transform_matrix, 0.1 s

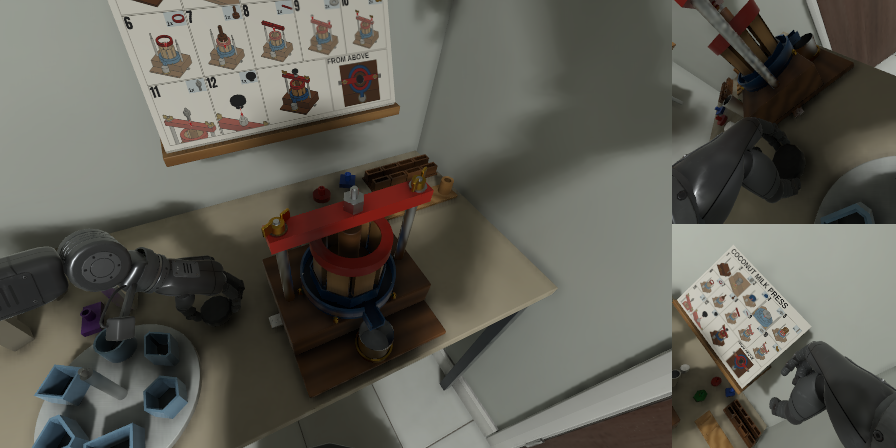R 590 -330 503, 21 15 -97, 79 56 26, 22, tips 14 21 124, 15 73 126, 6 43 74, -10 40 66, -21 39 59. L 430 127 32, 0 0 -100, -21 98 0, 47, tips 15 -15 125, 24 -77 125, 6 -77 125, -10 -40 62, -21 -39 56. Base. Head -13 43. Camera 112 -19 577, 65 -16 -74, -22 -98 2
right matrix: -0.575 0.790 0.212 0.590 0.818 0.555 0.148 -0.330 -0.001 0.259 -0.966 0.503; gripper: 0.022; thumb: 0.014 0.021 0.124; index: 0.015 0.073 0.126; middle: 0.006 0.043 0.074; ring: -0.010 0.040 0.066; little: -0.021 0.039 0.059
left matrix: -0.979 -0.206 -0.001 0.430 -0.206 0.979 0.001 0.127 0.000 0.001 -1.000 0.032; gripper: 0.047; thumb: 0.015 -0.015 0.125; index: 0.024 -0.077 0.125; middle: 0.006 -0.077 0.125; ring: -0.010 -0.040 0.062; little: -0.021 -0.039 0.056
base: 0.000 0.000 0.000
head: -0.220 0.758

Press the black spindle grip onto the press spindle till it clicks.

right matrix: -0.576 0.790 0.212 0.590 0.818 0.556 0.148 -0.330 -0.001 0.259 -0.966 0.503
left gripper: 0.033; thumb: 0.017 -0.045 0.118; index: 0.023 -0.062 0.122; middle: 0.006 -0.061 0.121; ring: -0.010 -0.040 0.058; little: -0.021 -0.040 0.053
